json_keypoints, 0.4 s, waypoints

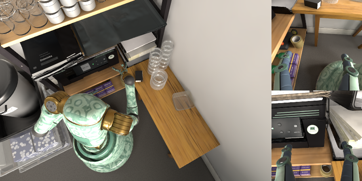R 506 12 182, 66 67 -34, 71 -70 0, 83, tips 0 -50 97, 0 49 97. L 273 87 82, 58 -58 -58, -71 -71 0, 83, tips 0 50 96, 0 -49 97. Camera 16 -274 1131, 34 12 -93, 32 -95 0
{"right": {"points": [426.9, -68.5, 222.4, 469.6, 48.0, 181.5, 543.0, -24.5, 181.8], "thumb": [0.0, -50.2, 96.5], "index": [0.0, 49.3, 97.0]}, "left": {"points": [203.9, 156.5, 151.5, 236.5, 51.0, 81.9, 309.6, 123.8, 82.1], "thumb": [0.0, 49.7, 96.4], "index": [0.0, -49.4, 96.7]}}

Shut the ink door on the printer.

{"done": true}
